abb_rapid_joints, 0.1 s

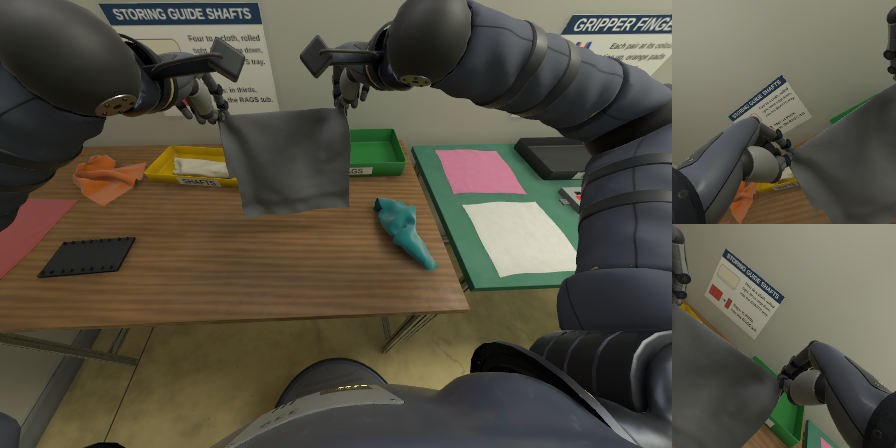R joints 102 45 -74 124 52 -84 71, 542 -112 1166, 42 8 -91, 90 10 42, 0, tips 16 54 119, 17 59 127, 4 50 124, -13 48 122, -27 50 109. L joints 87 36 -56 124 43 -101 66, 535 105 1168, 42 -6 -91, -91 3 -42, 0, tips 19 -50 120, 26 -59 127, 4 -48 122, -13 -49 121, -27 -51 109. Torso joints 653. Base. Head -12 52. Camera 125 -14 1358, 60 -13 -79, -21 -98 0
T_ROB_R: MoveAbsJ [102.0,45.4,-74.0,123.6,52.4,-83.6,71.4], vmax, fine, tool0;
T_ROB_R: g_MoveTo 0.0;
T_ROB_R: Set_thumb [16.5,53.7,119.3];
T_ROB_R: Set_index [17.2,59.5,126.6];
T_ROB_R: Set_middle [4.3,50.1,124.1];
T_ROB_R: Set_ring [-12.9,48.3,121.8];
T_ROB_R: Set_little [-27.2,49.7,109.0];
T_ROB_L: MoveAbsJ [86.7,35.7,-55.5,123.8,43.5,-100.8,66.1], vmax, fine, tool0;
T_ROB_L: g_MoveTo 0.0;
T_ROB_L: Set_thumb [19.3,-50.3,120.2];
T_ROB_L: Set_index [25.9,-59.5,126.7];
T_ROB_L: Set_middle [3.8,-48.3,122.3];
T_ROB_L: Set_ring [-12.9,-48.9,121.4];
T_ROB_L: Set_little [-27.5,-50.8,109.4];
Set_torso [653.2];
Set_base [0.0,0.0,0.0];
Set_head [-11.9,51.9];

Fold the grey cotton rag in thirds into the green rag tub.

T_ROB_R: MoveAbsJ [102.0,45.5,-74.0,123.6,52.6,-83.6,71.3], vmax, fine, tool0;
T_ROB_R: Set_thumb [19.2,70.6,109.4];
T_ROB_R: Set_index [19.6,36.1,116.9];
T_ROB_R: Set_middle [4.6,45.5,120.7];
T_ROB_R: Set_ring [-12.9,48.7,121.8];
T_ROB_R: Set_little [-27.1,50.2,109.0];
T_ROB_L: MoveAbsJ [86.8,35.5,-55.6,123.7,43.4,-100.9,66.2], vmax, fine, tool0;
T_ROB_L: Set_thumb [19.4,-69.9,109.2];
T_ROB_L: Set_index [19.9,-37.6,117.5];
T_ROB_L: Set_middle [4.3,-46.4,121.1];
T_ROB_L: Set_ring [-12.9,-48.8,121.4];
T_ROB_L: Set_little [-27.4,-51.2,109.4];
Set_base [37.0,-1.9,-6.2];
Set_head [-11.9,51.8];
